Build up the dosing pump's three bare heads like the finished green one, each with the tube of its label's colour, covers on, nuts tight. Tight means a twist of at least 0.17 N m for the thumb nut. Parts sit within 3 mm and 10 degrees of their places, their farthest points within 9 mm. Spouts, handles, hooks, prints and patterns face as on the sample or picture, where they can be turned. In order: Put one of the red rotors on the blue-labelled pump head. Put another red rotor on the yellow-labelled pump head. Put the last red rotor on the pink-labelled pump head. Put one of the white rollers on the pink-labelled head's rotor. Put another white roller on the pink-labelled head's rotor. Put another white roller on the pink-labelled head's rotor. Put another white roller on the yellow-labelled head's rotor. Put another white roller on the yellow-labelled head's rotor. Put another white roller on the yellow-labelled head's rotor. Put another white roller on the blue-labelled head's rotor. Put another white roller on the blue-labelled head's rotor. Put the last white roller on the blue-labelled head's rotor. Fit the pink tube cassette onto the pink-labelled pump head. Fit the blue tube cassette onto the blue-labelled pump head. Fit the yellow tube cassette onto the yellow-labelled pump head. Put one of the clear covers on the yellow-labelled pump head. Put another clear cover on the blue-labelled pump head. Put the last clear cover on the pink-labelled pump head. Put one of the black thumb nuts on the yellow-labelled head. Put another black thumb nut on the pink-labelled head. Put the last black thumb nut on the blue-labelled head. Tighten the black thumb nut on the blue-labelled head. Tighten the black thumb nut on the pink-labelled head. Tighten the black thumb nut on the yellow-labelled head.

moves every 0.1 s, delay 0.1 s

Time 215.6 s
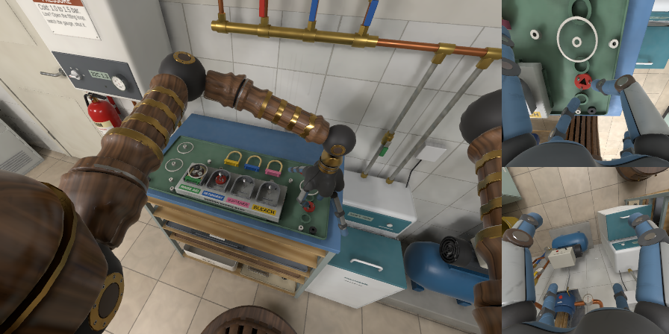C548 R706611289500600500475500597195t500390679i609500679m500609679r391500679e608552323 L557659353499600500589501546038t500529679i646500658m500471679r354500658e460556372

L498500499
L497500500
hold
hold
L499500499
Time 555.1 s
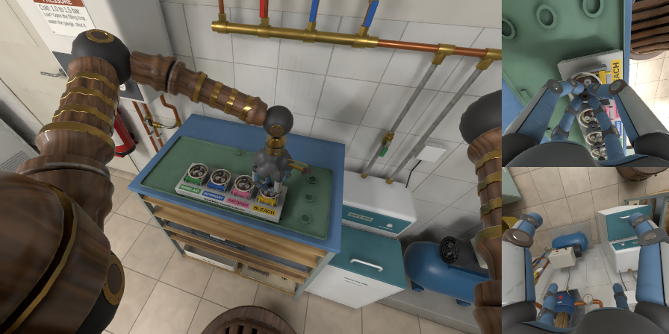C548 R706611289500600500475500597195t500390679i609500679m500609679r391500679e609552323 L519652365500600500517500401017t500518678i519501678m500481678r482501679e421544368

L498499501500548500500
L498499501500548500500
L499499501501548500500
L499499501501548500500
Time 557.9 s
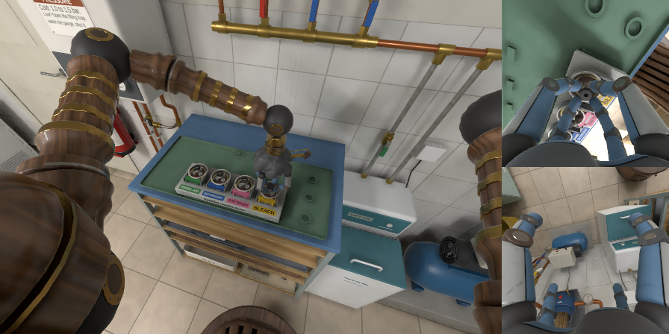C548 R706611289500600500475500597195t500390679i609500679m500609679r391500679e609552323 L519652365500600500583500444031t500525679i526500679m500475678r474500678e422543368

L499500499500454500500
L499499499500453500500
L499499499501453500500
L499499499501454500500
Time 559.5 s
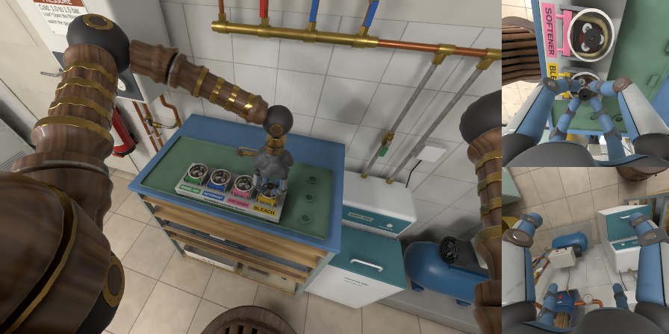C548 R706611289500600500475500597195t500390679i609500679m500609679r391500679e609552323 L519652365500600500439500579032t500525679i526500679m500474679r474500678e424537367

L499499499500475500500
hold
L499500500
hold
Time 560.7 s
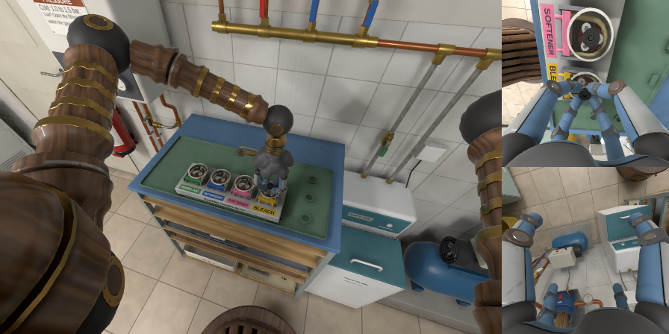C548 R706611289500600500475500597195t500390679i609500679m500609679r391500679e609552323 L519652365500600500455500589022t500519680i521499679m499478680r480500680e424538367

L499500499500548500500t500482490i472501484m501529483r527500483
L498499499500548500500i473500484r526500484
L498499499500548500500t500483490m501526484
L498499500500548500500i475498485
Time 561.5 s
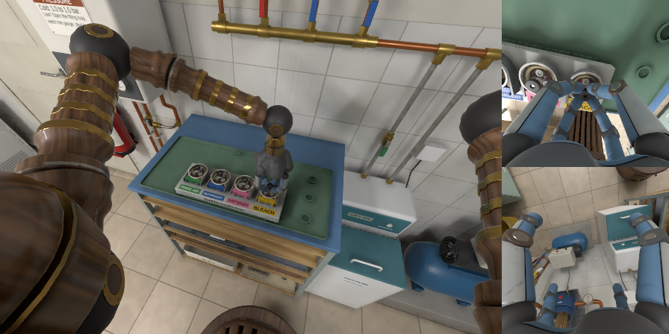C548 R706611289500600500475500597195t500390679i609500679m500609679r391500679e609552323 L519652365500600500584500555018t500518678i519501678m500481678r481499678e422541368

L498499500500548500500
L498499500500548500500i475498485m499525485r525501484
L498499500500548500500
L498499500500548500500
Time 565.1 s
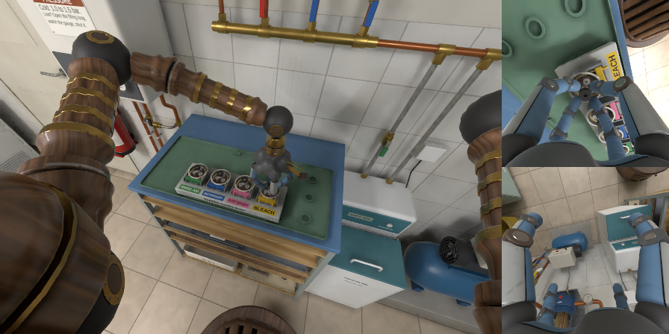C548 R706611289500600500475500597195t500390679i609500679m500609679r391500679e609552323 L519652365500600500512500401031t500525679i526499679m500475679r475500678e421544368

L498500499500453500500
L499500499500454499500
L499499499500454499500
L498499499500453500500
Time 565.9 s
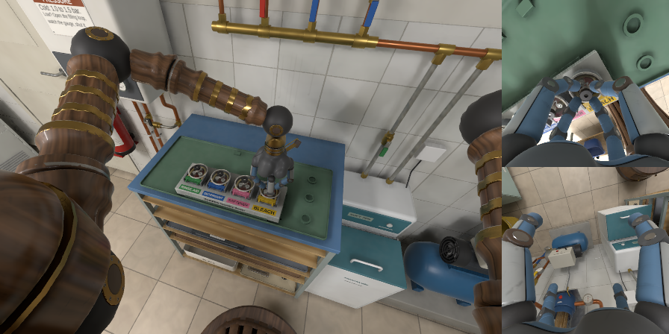C548 R706611289500600500475500597195t500390679i609500679m500609679r391500679e609552323 L519653365500600500600500506031t500525679i526499679m500475679r475500678e422542368

L499499499500453500500
L499499499500453500500
L500499499501454500500
L499499499501454500500
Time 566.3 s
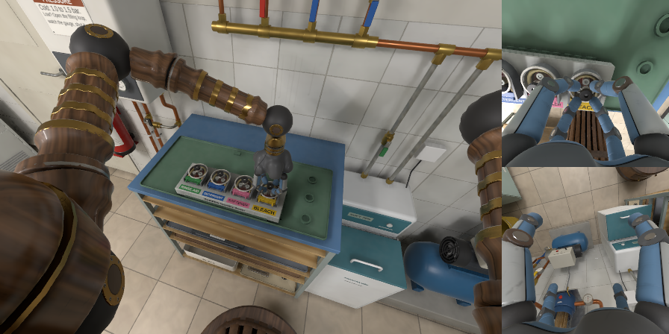C548 R706611289500600500475500597195t500390679i609500679m500609679r391500679e609552323 L519652365500600500578500563031t500525679i526499679m500475679r475500678e422541368

L499499499500454500500
L499500500500453500500
L499500500500453500500
L499499499500454500500
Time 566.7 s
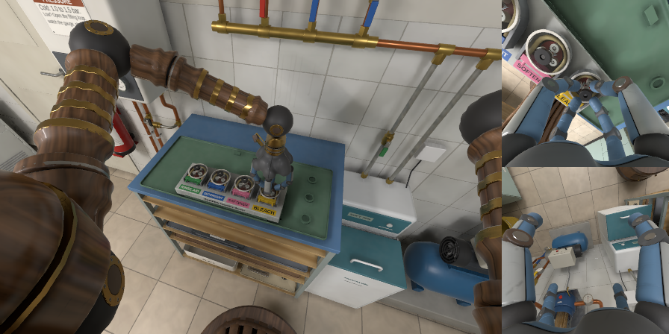C548 R706611289500600500475500597195t500390679i609500679m500609679r391500679e609552323 L519652365500600500519500598031t500525679i526499679m500475679r475500678e423540368

L499499499500454500500
L499500499500453500500
L499500499500453500500
L499499499500454500500
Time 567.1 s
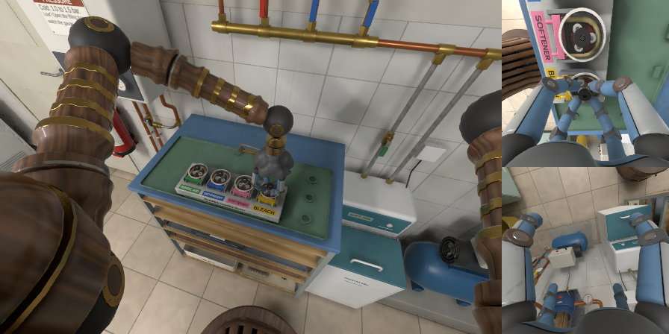C548 R706611289500600500475500597195t500390679i609500679m500609679r391500679e609552323 L519653365500600500450500587031t500525679i526499679m500475679r475500678e424538367

L499499499500461499500
L499499499500479499500
L498499499500494500500
hold
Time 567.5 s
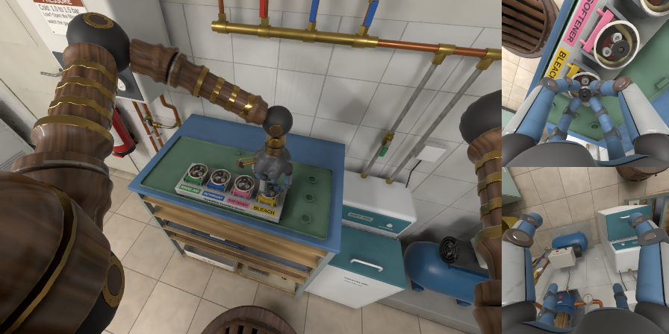C548 R706611289500600500475500597195t500390679i609500679m500609679r391500679e609552323 L519652365500600500413500549031t500525679i526499679m500475679r475500678e424536367

hold
L500500499500506500500t500496500i496501500m500505500r504500500
L499500499500514500500i495501500
L499499499500528500500t500495500m500506500r504500500
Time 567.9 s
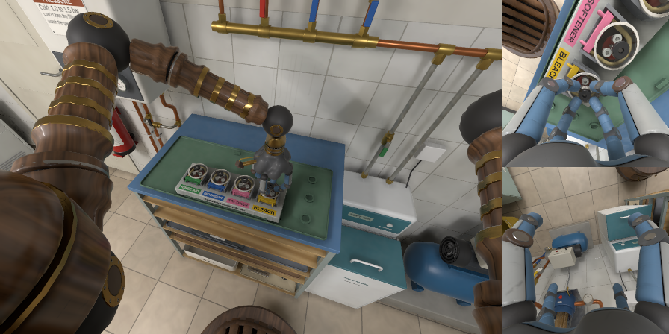C548 R706611289500600500475500597195t500390679i609500679m500609679r391500679e609552323 L519652365500600500414500552030t500525679i526500679m500475679r475500679e424536367

L499499500500541500500t500496500i495500500m500506499r505500500
L499500500500547500500t500496500i495500500m501501499
L498500499500548500500t500501500i497500500r505500500
L498499499500548500500t500498499i495500498m501506497r504500498
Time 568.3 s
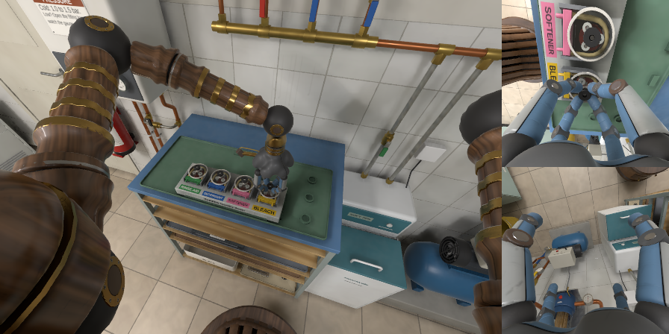C548 R706611289500600500475500597195t500390679i609500679m500609679r391500679e609552323 L519652365500600500454500589021t500519679i521500680m499479680r480500679e424538368

L499500499500548500500t500491495i486501492m501517492r514499492
L499500499500548499500t500484491i477501485m501525486r523499485
L498499499500548499500t500483490i474500483m501528483r526499483
L498499500501548500500i475500484
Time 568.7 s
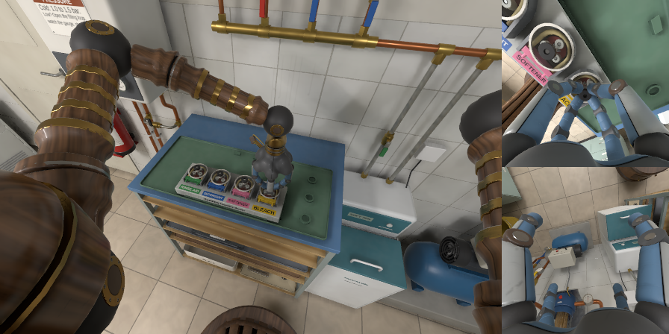C548 R706611289500600500475500597195t500390679i609500679m500609679r391500679e609552323 L519653365500600500525500597018t500518678i519500679m499481679r481501679e423540368

L498499500501548500500m501526484
L499499500500548500500i476500485r525498484
L498499500500548500500
L498499500501548500500
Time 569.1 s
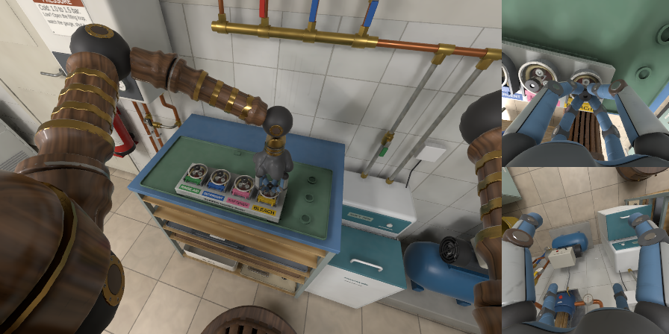C548 R706611289500600500475500597195t500390679i609500679m500609679r391500679e609552323 L519653365500600500583500556017t500518678i518500678m499481678r482502678e422542368

L498499500501548500500
L498499500500548500500
L498499500500547500500
L498499500500547500500
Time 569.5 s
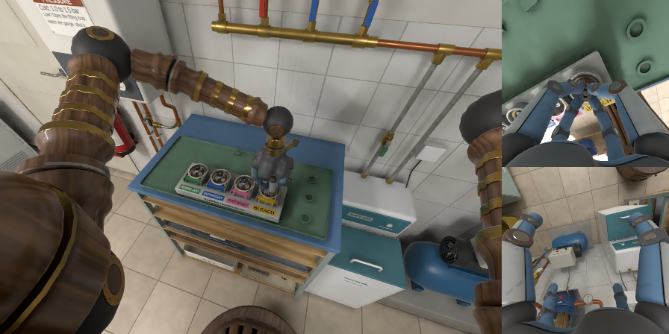C548 R706611289500600500475500597195t500390679i609500679m500609679r391500679e609552323 L519653365500600500599500487017t500518678i518500678m499482678r482502678e422543368

L498499500500548500500
L498499500500548500500
L498499500500548500500
L498499500500548500500
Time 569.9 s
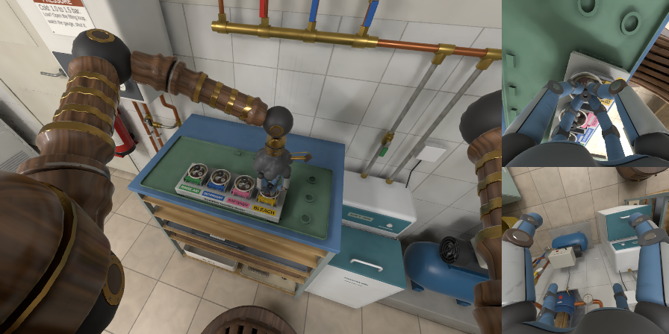C548 R706611289500600500475500597195t500390679i609500679m500609679r391500679e609552323 L519653365500600500566500425017t500518678i518500678m499482678r482502678e422544368

L498499500500548500500
L498499500500548500500
L498499500501548500500
L498499500501548500500
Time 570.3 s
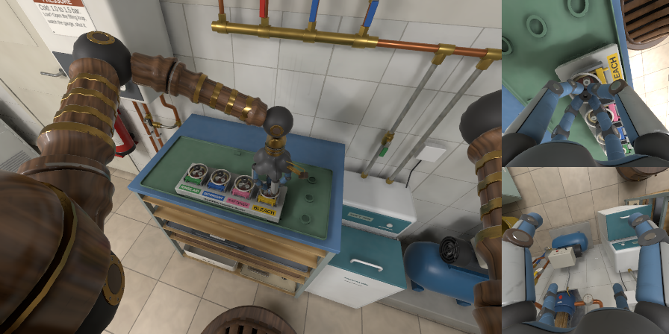C548 R706611289500600500475500597195t500390679i609500679m500609679r391500679e609552323 L519653365500600500499500400017t500518678i518500678m500482678r482501678e421545368

L498499500500548500500
L498499501500548500500
L498499500500547500500t500483490m499526484r524498485
L498499500500547500500
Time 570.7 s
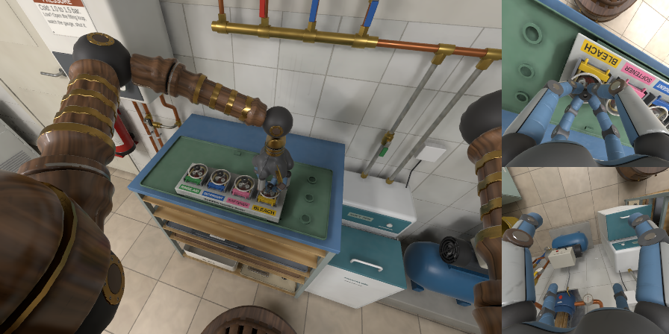C548 R706611289500600500475500597195t500390679i609500679m500609679r391500679e609552323 L519653365500600500432500426017t500518678i518500678m500482678r482501678e421545368

L499499500500543500500
L499499500500526500500
hold
hold
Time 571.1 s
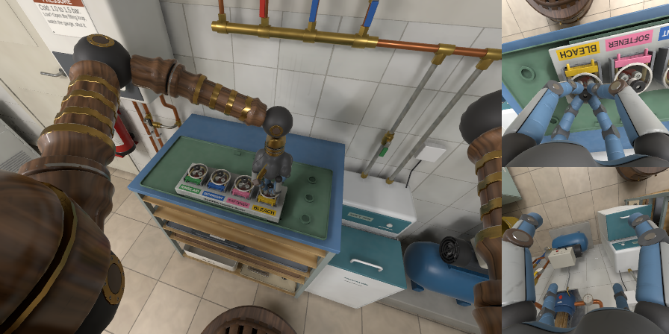C548 R706611289500600500475500597195t500390679i609500679m500609679r391500679e609552323 L519653365500600500403500475017t500518678i518500678m499481678r482501678e421546368

Li477500486r523499486
L499499500501497500500t500492496i489500494m500513493r511499494
L498499500501493500500t500501500i499500500m500500501r500499500
L498499500500485500500i501500500m500499500r499500500
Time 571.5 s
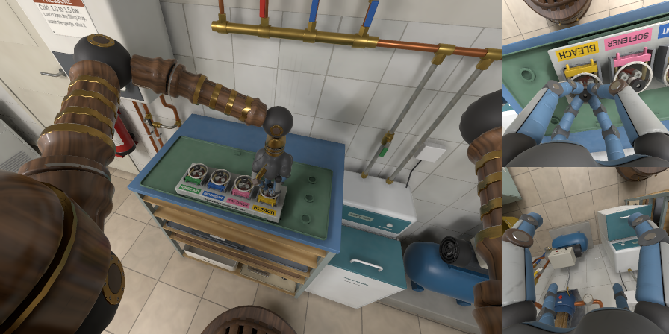C548 R706611289500600500475500597195t500390679i609500679m500609679r391500679e609552323 L519653365500600500403500475017t500518678i519500678m500481678r482501678e421546368

L499499500500476500500t500502500i501500500m499499500r498500500
L499500500500465500500t500502499i501499499m499499499r498501499
L499499500500457500500t500503500i502499499m499497499r497501500
L499499499500453500500t500505500i504499499m499495499r495500500
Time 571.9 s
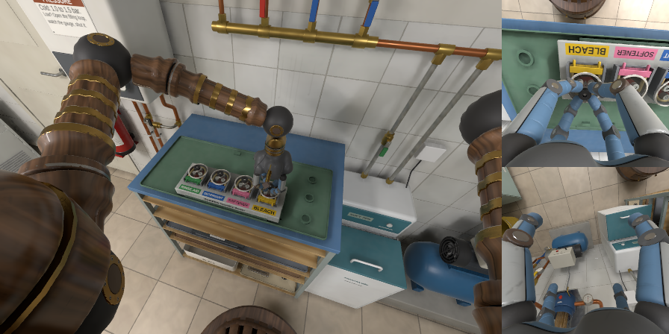C548 R706611289500600500475500597195t500390679i609500679m500609679r391500679e609552323 L519653365500600500418500443022t500521678i522501679m500479679r480501678e421545368

L499499499500453499500i504499500
L499500499500453499500i503499500m500497500
L499499499500453500500
L499499499500453500500m501500501
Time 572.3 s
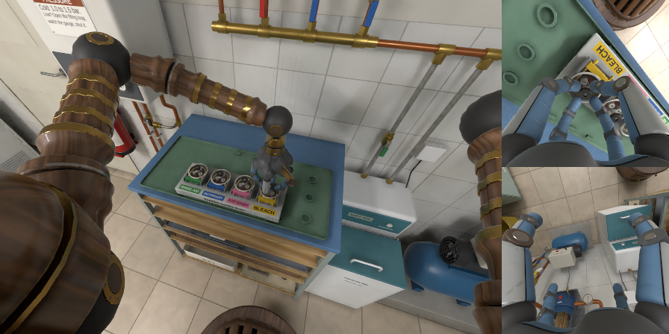C548 R706611289500600500475500597195t500390679i609500679m500609679r391500679e609552323 L519653365500600500475500403032t500526678i526500679m499474678r475501678e421545368

L499499499500453500500r499499500
L498500499500453500500i500501500
L499500499500454500500t500500501
L499499499500454500500
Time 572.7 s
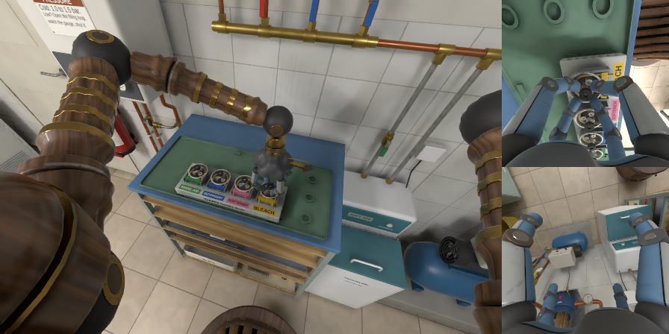C548 R706611289500600500475500597195t500390679i609500679m500609679r391500679e609552323 L519653365500600500544500410032t500526678i526500679m500474679r474500678e421544368

L499499499500453500500
L499499499500453500500
L499500499500453500500
L499500499501453500500
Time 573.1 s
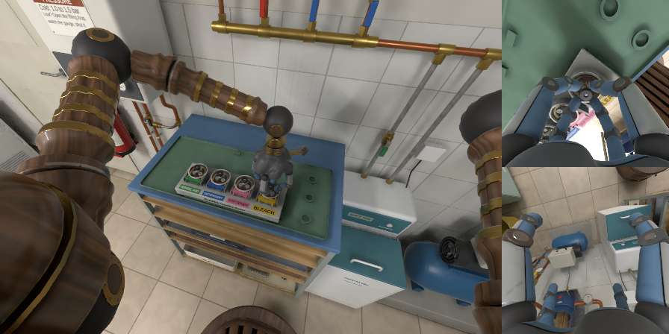C548 R706611289500600500475500597195t500390679i609500679m500609679r391500679e609552323 L519653365500600500592500461032t500526679i526500679m500474679r474500678e422543368

L499499499501453500500
L499499499500453499500
L499499499500454499500
L499499499500454500500
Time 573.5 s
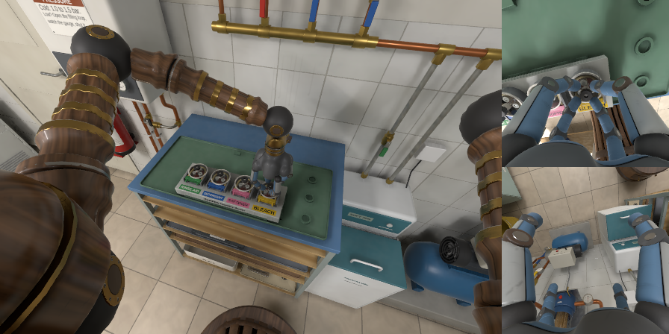C548 R706611289500600500475500597195t500390679i609500679m500609679r391500679e609552323 L519653365500600500595500531032t500526679i526500679m500474679r474500678e422542368

L499499499500453500500
L499499499500453500500
L499499499500453500500
L499500499500453500500
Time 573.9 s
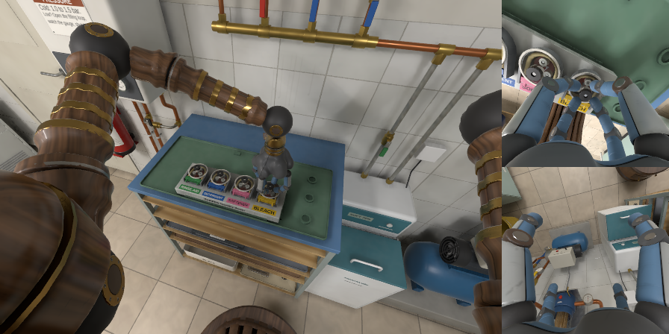C548 R706611289500600500475500597195t500390679i609500679m500609679r391500679e609552323 L519653365500600500552500585032t500526679i526500679m500474679r474500678e423541368

L499500500500453500500
L499499500500454500500
L499499499500468500500
L499500498500486500500
